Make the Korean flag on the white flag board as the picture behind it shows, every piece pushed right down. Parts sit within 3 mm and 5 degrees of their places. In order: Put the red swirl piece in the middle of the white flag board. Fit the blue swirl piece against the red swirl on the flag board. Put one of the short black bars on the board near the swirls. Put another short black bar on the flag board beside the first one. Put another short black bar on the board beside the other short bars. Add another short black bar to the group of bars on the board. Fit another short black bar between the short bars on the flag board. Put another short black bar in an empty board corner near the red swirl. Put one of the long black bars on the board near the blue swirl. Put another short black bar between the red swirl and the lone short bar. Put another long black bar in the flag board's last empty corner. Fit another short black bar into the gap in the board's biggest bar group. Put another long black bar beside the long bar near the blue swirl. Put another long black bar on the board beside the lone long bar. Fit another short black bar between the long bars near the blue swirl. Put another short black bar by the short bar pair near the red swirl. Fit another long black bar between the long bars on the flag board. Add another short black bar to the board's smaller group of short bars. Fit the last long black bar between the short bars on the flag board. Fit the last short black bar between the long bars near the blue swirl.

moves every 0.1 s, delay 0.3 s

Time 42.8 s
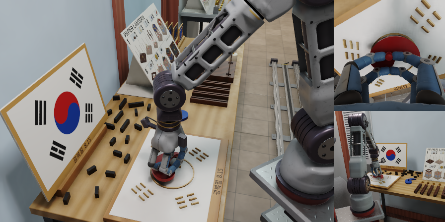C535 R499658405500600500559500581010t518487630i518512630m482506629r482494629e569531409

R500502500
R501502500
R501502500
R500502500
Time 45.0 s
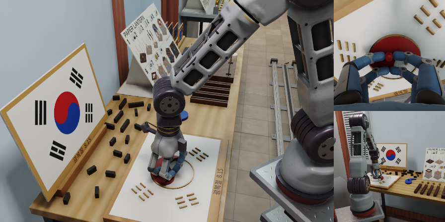C535 R499662405500600500557500582014t518485631i518515631m482508630r482492630e566532408

R500496500t500500499i500502500
R501491501t500492501i500498500m500498500r500502500
R501483508t500495500i500495500
R502478517t500499500i500495500
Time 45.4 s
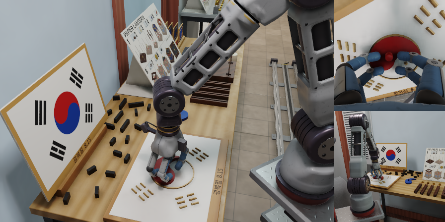C535 R499661405500600500557500582033t518475631i518524631m482521631r482479631e566532408

R504483533t500507499i500496500
R506491547500501500500t500508499
R507497555t500508500
R507499556500501500500t500503500
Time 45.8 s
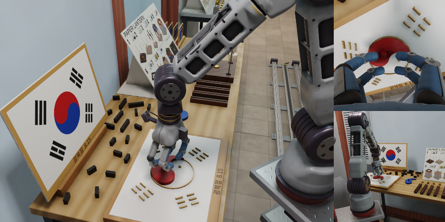C535 R500654410500600500557500582032t518472631i518520631m482519631r482481631e571530410

R507500556t500502499i500496498m500496498r500504498
R507500556t500501500i500499500m500499500r500501500
R507500556501501500500t500501500i500499500m500499500r500501500
R507501556t500502501i500502501m500502501r500498501
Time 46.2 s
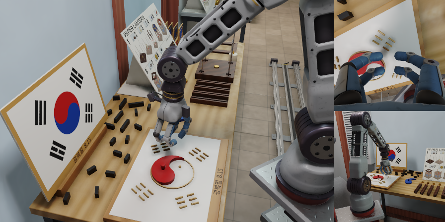C535 R503653433500600499559501581022t518480631i518518631m482518631r482482631e574529416

R507502555t500501500
R506504553501501499500t500501500
R505507548
R505511540501501500500
